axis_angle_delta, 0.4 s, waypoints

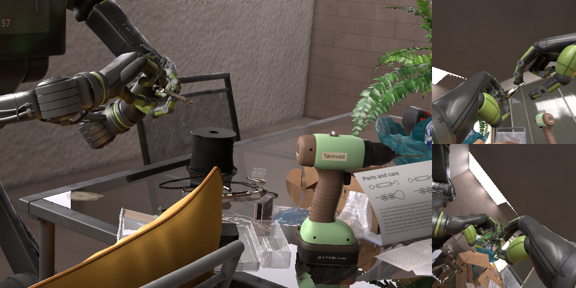R 549 -56 246, 22 86 -47, -14 50 85, 24, tips 15 27 124, 24 67 125, 6 67 126, -10 40 66, -21 39 59. L 557 8 234, 100 6 0, 2 -29 -96, 0, tips 19 -35 107, 19 -52 108, 6 -45 62, -10 -43 56, -22 -41 51. Camera 1436 -1062 481, -57 78 -24, 80 60 7

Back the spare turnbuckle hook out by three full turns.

right position: 0.0 0.0 0.0; gripper: 0.9; thumb: 0.0 0.8 0.0; index: 0.0 -0.9 0.0; middle: 0.0 -1.0 0.0; ring: 0.0 0.0 0.0; little: 0.0 0.0 0.0
left position: 0.0 0.0 0.0; gripper: 0.0; thumb: 0.2 -1.2 -0.6; index: 0.3 1.2 -0.8; middle: 0.0 0.0 0.0; ring: 0.0 0.0 0.0; little: 0.1 0.0 0.0
